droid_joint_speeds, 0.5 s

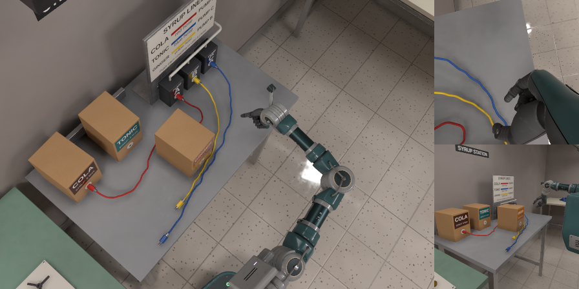R joints 117 77 -110 84 -94 75 -49, 582 -486 187, 63 41 -66, -19 -74 -65, 24, tips 15 20 124, 15 74 125, 6 44 74, -10 40 66, -21 39 60. Torso joints 662. Base. Camera 144 218 1665, 26 -32 -91, -64 -77 9

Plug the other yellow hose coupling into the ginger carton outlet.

[0.01, 0.00, 0.01, 0.00, 0.00, 0.01, 0.00, 0.75, 0.000, 0.000, 0.000, 0.000, 0.000, 0.000, 0.000, 0.000, 0.000, 0.000, 0.000, 0.000, 0.000, 0.000, 0.000, -0.096, 0.000, 0.000, 0.000]
